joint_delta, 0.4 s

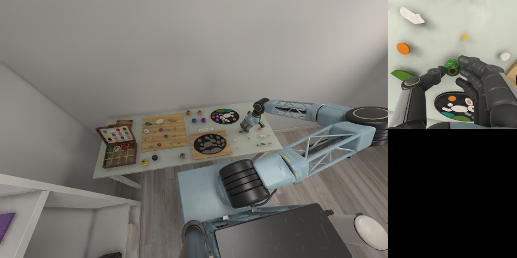R joints 85 75 58 111 -86 55 -85, 513 -386 62, 0 1 -100, -27 96 0, 30, tips 0 -27 176, 30 20 177, 0 27 179, -30 20 177. Torso joints 711. Base. Head -12 57. Camera 8 189 988, 53 -11 -84, -20 -98 0

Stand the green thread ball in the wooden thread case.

R484461535583501512587485t500505499i500500500m500493498r500500500 B500500500
